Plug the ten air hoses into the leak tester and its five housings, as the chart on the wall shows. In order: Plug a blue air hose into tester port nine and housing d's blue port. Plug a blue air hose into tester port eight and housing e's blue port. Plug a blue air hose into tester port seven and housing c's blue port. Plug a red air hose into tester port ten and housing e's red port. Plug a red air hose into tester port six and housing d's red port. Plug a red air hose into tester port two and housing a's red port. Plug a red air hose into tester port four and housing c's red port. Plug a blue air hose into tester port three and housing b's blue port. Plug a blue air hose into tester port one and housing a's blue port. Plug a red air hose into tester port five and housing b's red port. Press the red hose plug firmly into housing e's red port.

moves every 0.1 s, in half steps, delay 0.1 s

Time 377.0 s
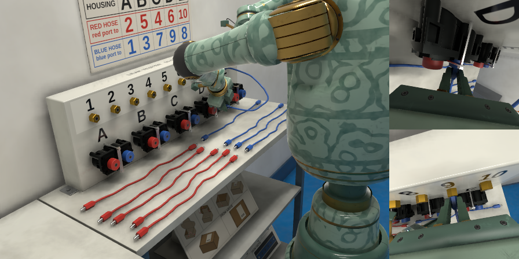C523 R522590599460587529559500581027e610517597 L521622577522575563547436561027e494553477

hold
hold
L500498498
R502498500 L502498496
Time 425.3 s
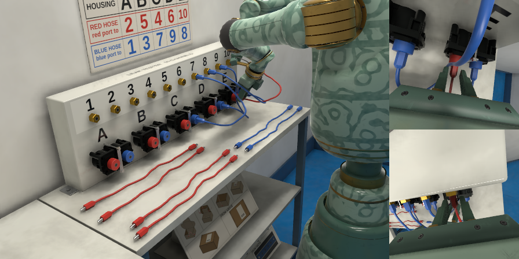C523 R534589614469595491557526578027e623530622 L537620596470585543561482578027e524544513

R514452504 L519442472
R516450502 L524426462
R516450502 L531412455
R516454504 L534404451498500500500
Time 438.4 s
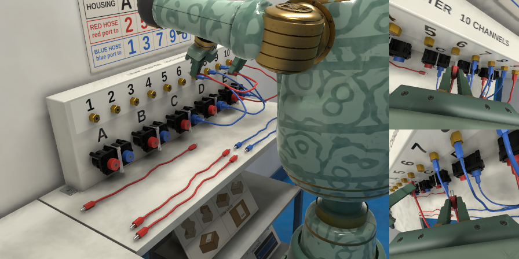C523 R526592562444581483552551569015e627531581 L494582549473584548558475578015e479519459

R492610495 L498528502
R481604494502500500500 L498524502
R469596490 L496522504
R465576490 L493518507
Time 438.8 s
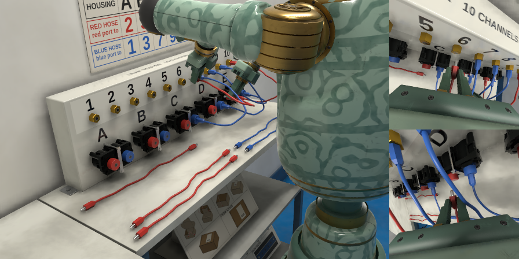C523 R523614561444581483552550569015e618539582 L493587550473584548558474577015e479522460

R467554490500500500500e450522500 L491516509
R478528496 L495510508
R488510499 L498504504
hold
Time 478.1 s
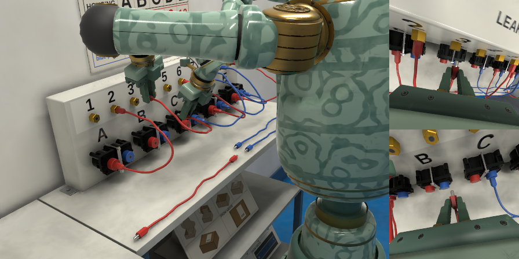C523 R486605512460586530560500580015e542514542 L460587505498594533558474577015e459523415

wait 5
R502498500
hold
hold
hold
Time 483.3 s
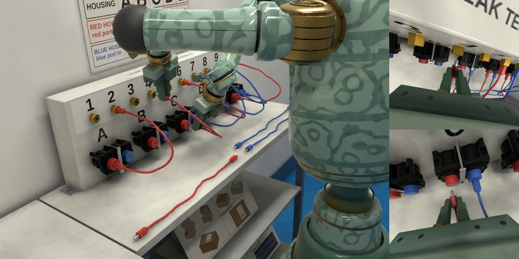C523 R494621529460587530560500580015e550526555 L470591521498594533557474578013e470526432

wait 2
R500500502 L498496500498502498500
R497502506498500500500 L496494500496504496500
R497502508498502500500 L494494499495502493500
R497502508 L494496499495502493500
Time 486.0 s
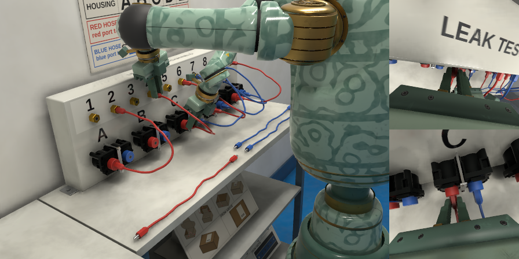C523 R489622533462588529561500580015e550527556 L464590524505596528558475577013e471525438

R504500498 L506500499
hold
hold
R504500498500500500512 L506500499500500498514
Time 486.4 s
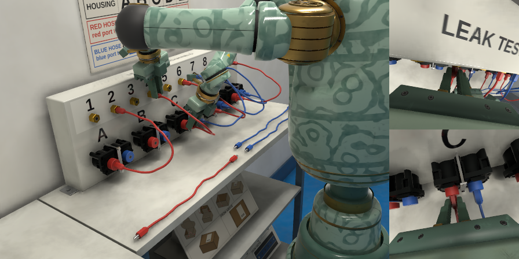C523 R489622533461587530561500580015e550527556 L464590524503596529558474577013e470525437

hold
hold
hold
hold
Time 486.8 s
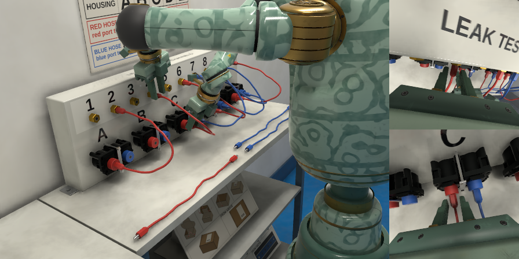C523 R490622533461587529560500580027e550527556 L465590524504596529558474577027e471526437

L500498498
R502494498 L500496498
R504488496 L500488496
R509480493 L501480494
R513464489 L499466490
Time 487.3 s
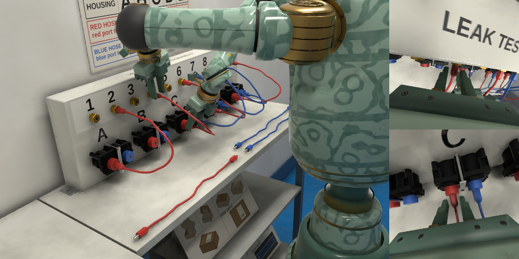C523 R490620533461587530561500580027e550525556 L465589523504596529558474577027e470525436

R515446488 L498454486
R513424489 L498446484
R511408491 L500446484
R506396497 L500450484
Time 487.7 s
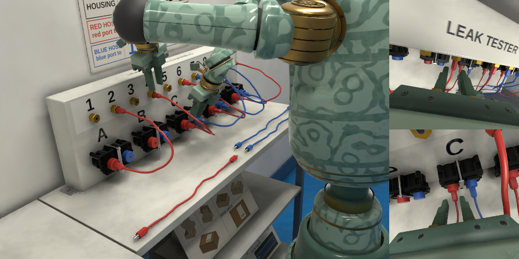C523 R493608531461587529560500580027e553514558 L464579520504596529558474577027e470519432

R502390498 L500452484
R504390500500502498500 L502454486
R508396505500506498500 L503460488500496502500
R523416515498512498500 L513472491500488502500
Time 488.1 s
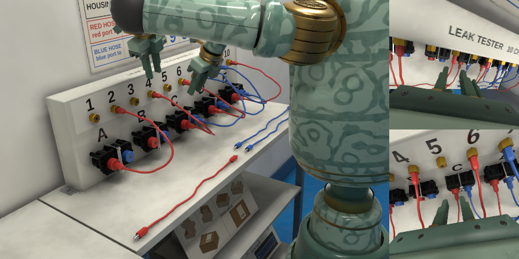C523 R494585530461587530561500579027e559499559 L464569517504595529558474577027e471514429

R539442529498518498500 L525486495500480500500
R562478543498526498500 L542506499498474500500
R578504555498532498500e540494543 L554520502498470502500
R587518564496534498500e545500549 L562528503500466502500
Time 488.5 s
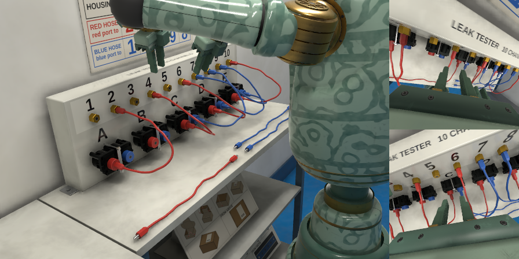C523 R502576536466588533570500571027e566493562 L469567516500596529548474584027e471513428

R593526567496536498500e547504550 L566532505500464502500
R595528565498536498500e549504548 L566534503500464502500
R597530565498536498500e553508548 L566534503500464502500
R595530567496536498500e557506545 L566532503500464500500
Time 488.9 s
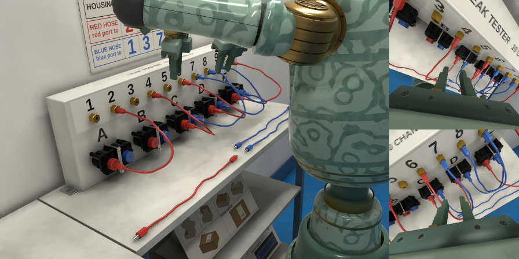C523 R523581550477589539587501549027e579494575 L484575517489596527523476594027e472514434

R597530567496536496500e563512547 L566532503498464500500
R595528565496536496500e565518546 L564532503498464502500
R595528565496536498500e577530551 L566534503498464502500
R595528565496536500500e589542552 L566534503500464502500
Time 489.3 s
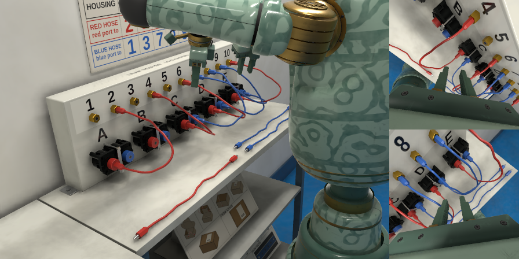C523 R542587564489591541597500526027e593497585 L497582518481596522497477597027e474515445

R598530563498536498500e600560555 L566534501500464502500
R598530563498536498500e611572549 L566532501498466500500
R597530565498536498500e625572538 L566532501498464500500
R599528565496536500500e629568518 L566532501498464502500
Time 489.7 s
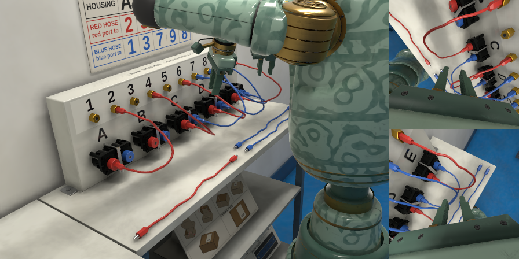C523 R562593577499592540600501501027e617511595 L511589519476596516473477594027e479518459

R598528561496536500500e630574504 L566534501498464502500
R598528561498536500500e628572490 L566532501498466500500
R596532561498536498500e620572475 L566536501498466500500
R590532560498536500500e604558465 L560538503498464500500
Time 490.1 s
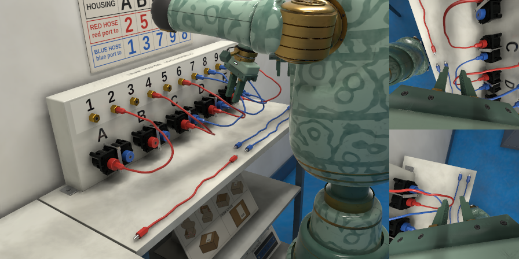C523 R582599590508593536597501475027e644526593 L525596519471596508450478584027e488525473

R583540553498536500500e580544465 L556544500498464502500
R568558542498536500500 L544560499498466502500
R547576527498534500500 L530578497498468500500
R520590516500526500500 L512592499498472498500
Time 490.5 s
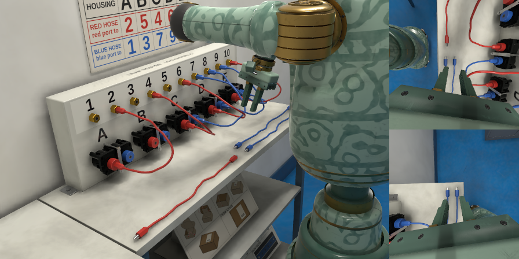C523 R597609599517594530587500451027e655533589 L535607520469595498430479568027e496535481

R501594510500520500500 L500596502500480500500
R480582516500512502500e439520523 L487582511500488500500
R467562523 L478562518
R461538526 L471538521
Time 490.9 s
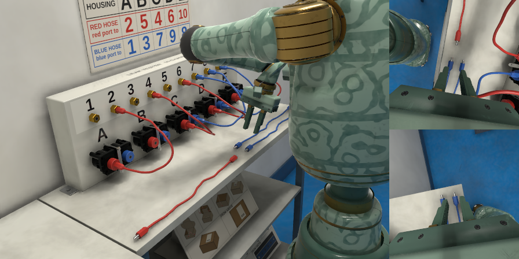C523 R596627603520594527580500440027e643536594 L534626521470595493421480558027e499547482

R461518526 L472518519502500500500
R474504519 L481506512
R489500509500500500500 L491502505
hold
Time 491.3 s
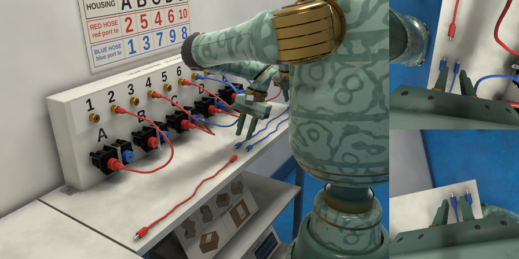C523 R590631608520594527580500441027e637537595 L530630524470595494421479558027e499549481

L500498500
hold
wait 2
R498500498 L500500500500500500496
R498504498 L498506502
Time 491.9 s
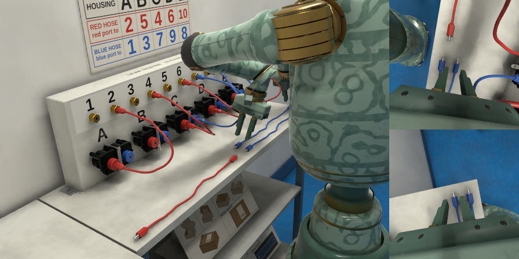C523 R589631608520594527580500440027e637537595 L529630525470595494421479558027e499549481

R498512496 L494516503
R499522494500502500500 L487526505500502500500
R496528496 L487532507
R496530498 L489532505
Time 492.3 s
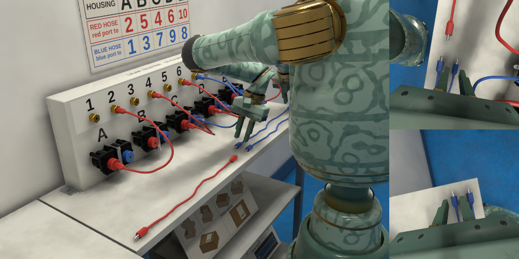C523 R589635607520594527580500440027e634539596 L528634526470595494422479559023e500552481

R498520500 L494522503
R500510500 L498510502
L500504500
R500500498
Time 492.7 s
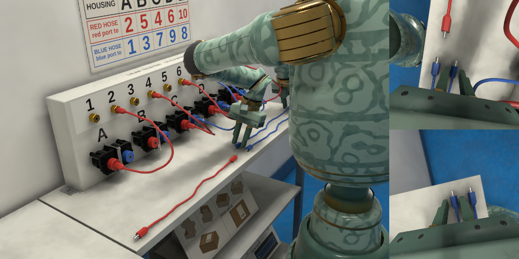C523 R588638607521594527580500440027e633540596 L526638526470595494422479559023e501554481

R500500498500500500473 L500500500500500500477
hold
hold
hold
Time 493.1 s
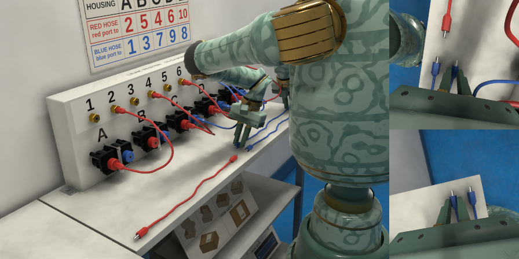C523 R589638607521594527580500440015e633540596 L526638526470595494422479559013e501554481

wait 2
R500498500 L500500498
R502496500 L500498498
R504490498 L504490496
R507482495 L509482493
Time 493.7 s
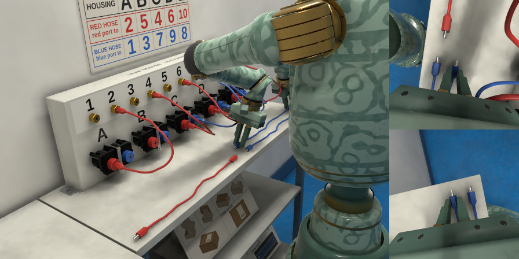C523 R589638607521594527580500440015e633540596 L527638526470595494422479559013e500553481

R515470488 L518472484
R527462479 L527462477e490484497
R535452474 L535450472
R535440474 L537440472500500500500
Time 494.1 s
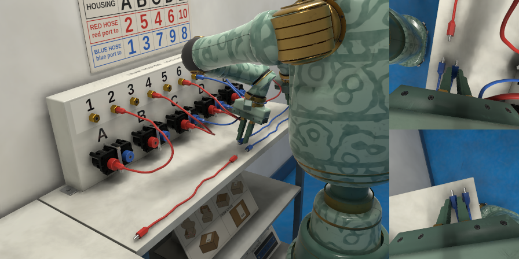C523 R593632604520594527580500440015e641537594 L531631523470595494422479559013e499549481

R524420483 L529420479
R511406493 L518406486
R498392502 L507392493
R491388507 L500388498
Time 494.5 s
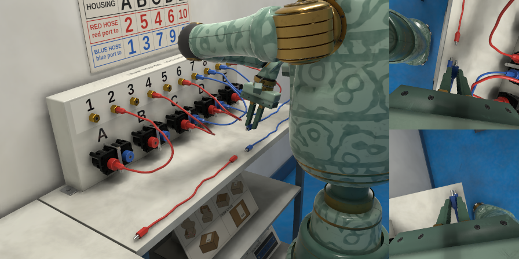C523 R597614601520594527580500440015e653533590 L536614519470595495422479559013e497537481

R489386509 L498386500498502500500
R485386506502498500500 L498388498498504500500e493432491
R476396497502492502500 L494398495498508500500e492434485
R463414486504484504500 L487414492498514500500e485440476
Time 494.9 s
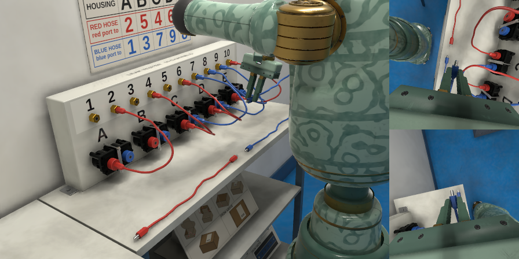C523 R594591602518594528581502441015e655530589 L536590519471595495423479561013e495522479

R443442467505478507500 L473442487498522498500
R427468452507474509500 L464466480496526498500
R412484438507470511500 L457482475496528498500
R405494429505470513500e418474527 L453492473496530498500
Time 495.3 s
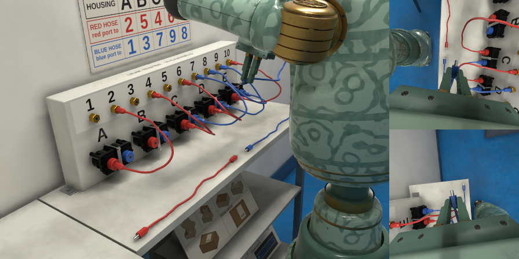C523 R582580595509593535589508456015e645525593 L530579516471596498434482573013e489514471

R404500425502470514500e411474522 L453498473496530498500
R402500423502468514500 L451498472496530498500
R402500421502468514500 L451496472496530500500
R404500423500468514500 L453496473496530500500
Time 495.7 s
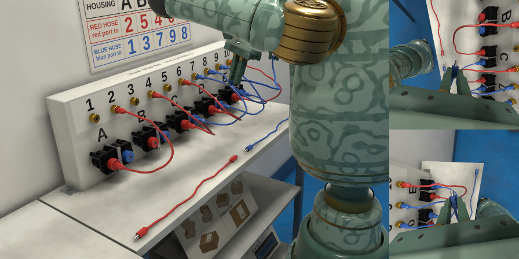C523 R564580582494592538595516474015e630521596 L521579511473596501449484585013e483513463

R404500423500468516500 L453496473496530500500
R402500421500468516500 L453496473496528498500
R404500421498470516500 L453496473496528498500
R404498421498470514500 L453498473496530500500
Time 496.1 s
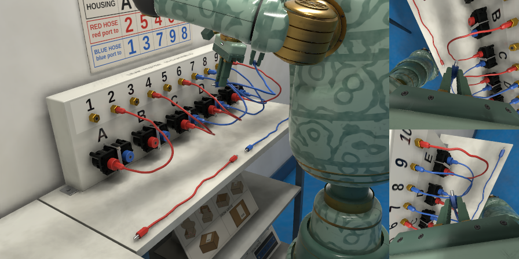C523 R542580564475590535596527498015e603520595 L510578504475597505471488595013e476510447

R404498421498470516500 L453498471496530502500
R404498421498468516500 L453496473496528500500
R404500419496468516500 L453496473496530500500
R404498419496468514500 L451496472498530500500
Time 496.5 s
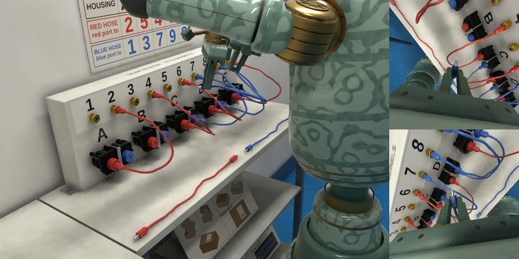C523 R522580547459587527591537519015e585522589 L500578498477597507492491599013e473509434

R406498419494468513500 L453496471498530502500
R406498419494470515500 L453496471496528502500
R408502421494468515500 L453496475496530502500
R414508426492468513500 L448500480496530502500
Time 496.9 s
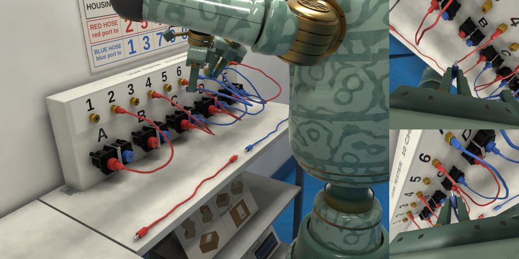C523 R503580531447584514581545536015e571527581 L490577492479597510514493599013e472509421

R425522435492468513500 L442506494496530502500
R441542449492470513500e482566482 L436514511496530502500
R464568466490468513500 L430522532496530504500
R480588480490468513500 L424530548496530504500
